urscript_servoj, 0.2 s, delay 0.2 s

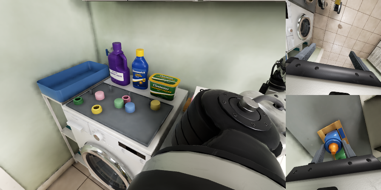R joints 105 135 -87 41 -107 91 103, -179 -732 116, 0 1 -100, 29 96 1, 54. L joints 152 29 -120 90 -39 97 -130, 379 140 451, 0 0 -100, 0 100 0, 110. Torso joints 472. Base. Head -63 34. Camera 80 -79 514, 37 -74 -56, -89 -45 0
servoj([1.8318, 2.3476, -1.5208, 0.7070, -1.8675, 1.5962, 1.7901]) # right
rq_move(130) # right
servoj([2.6461, 0.5004, -2.0948, 1.5748, -0.6796, 1.6941, -2.2664]) # left
rq_move(0) # left
set_torso([0.472])
set_base([0.000, 0.000, 0.0000])
set_head([-1.1010, 0.6003])

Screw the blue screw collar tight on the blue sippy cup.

servoj([1.8318, 2.3488, -1.5210, 0.7087, -1.8674, 1.5955, 1.7899]) # right
rq_move(96) # right
set_base([0.000, 0.000, 0.0001])
